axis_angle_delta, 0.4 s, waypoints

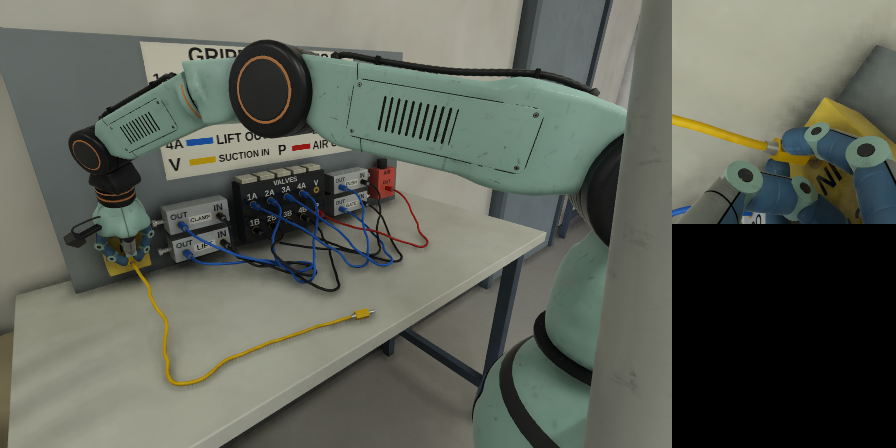R 679 333 81, 32 -1 -95, 95 -1 32, 19, tips 0 28 99, 11 1 142, -13 2 142. Base. Camera -83 405 413, 72 -58 -37, -63 -78 -1

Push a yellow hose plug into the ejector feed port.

position: 1.2 0.1 0.2; rotation: 0.27 -0.96 0.07 0.2; gripper: 0.4; thumb: 0.0 0.0 0.0; index: -1.5 0.0 -0.7; middle: 1.4 -0.1 -0.7
base: 0.0 0.0 0.0
